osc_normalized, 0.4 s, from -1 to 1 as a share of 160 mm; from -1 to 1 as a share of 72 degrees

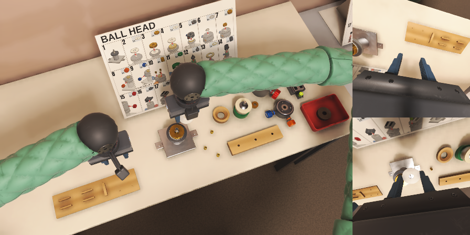R 617 -18 122, 0 0 -100, 8 -100 0, 44. L 543 207 129, 0 0 -100, -8 100 0, 45. Camera 295 99 950, 36 -10 -93, -26 -97 0

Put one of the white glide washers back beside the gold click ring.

[-0.154, 0.189, 0.019, 0.000, 0.000, 0.000, 0.25, -0.001, -0.002, 0.001, 0.000, 0.000, 0.000, 0.18]
